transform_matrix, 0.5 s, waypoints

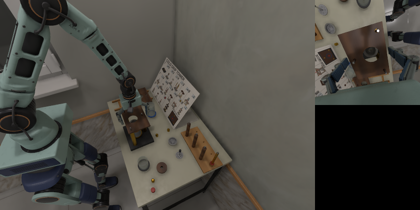R 395 123 177, -1 0 -100, -99 -17 1, 134. Base. Camera 424 -428 874, 12 66 -74, 97 -23 -4
matrix: 0.171 -0.985 -0.007 0.395 -0.985 -0.171 -0.003 0.123 0.002 0.007 -1.000 0.177; gripper: 0.134
base: 0.000 0.000 0.000

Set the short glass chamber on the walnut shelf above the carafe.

matrix: 0.171 -0.985 -0.007 0.395 -0.985 -0.171 -0.004 0.122 0.003 0.008 -1.000 0.225
